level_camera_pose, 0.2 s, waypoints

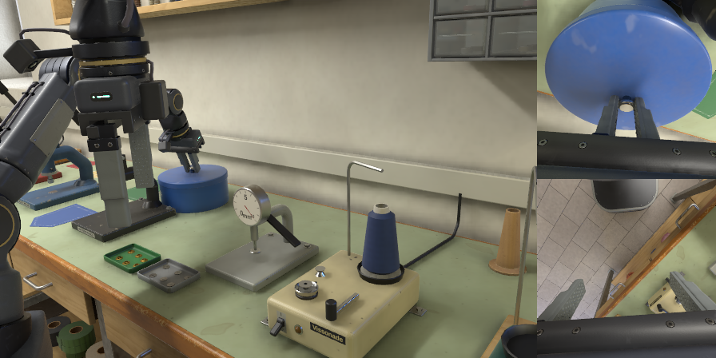R -150 146 457, 0 100 0, -6 0 100, 110. L -239 342 1283, 14 91 40, -94 0 34, 20. Camera 1307, -2 29 96, 100 5 0
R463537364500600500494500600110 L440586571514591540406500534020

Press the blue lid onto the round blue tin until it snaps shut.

L440586571514591540406500534035
